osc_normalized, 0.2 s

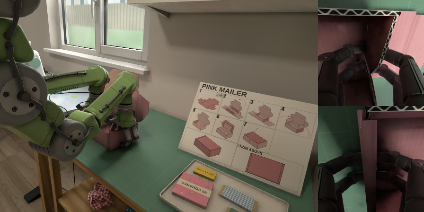R 457 -76 2, 0 0 -100, 0 100 0, 7, tips 19 -11 128, 18 12 128, -18 12 129, -18 -11 128. L 457 135 13, 7 24 -97, -1 97 23, 0, tips 18 -1 138, 18 -15 139, -18 -15 141, -18 1 135. Base. Camera 8 -584 417, 75 57 -33, 63 -77 9

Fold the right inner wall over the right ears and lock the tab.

[0.003, -0.003, 0.032, 0.000, 0.000, 0.000, 0.83, 0.000, -0.016, 0.001, 0.000, 0.013, 0.002, 0.000, 0.013, 0.002, 0.000, -0.008, 0.002, 0.000, 0.000, 0.000, 0.000, 0.000, 0.000, 1.00, 0.000, 0.000, 0.000, 0.000, 0.000, 0.000, 0.000, 0.000, 0.000, 0.000, 0.000, 0.000, 0.000, 0.000, 0.000]
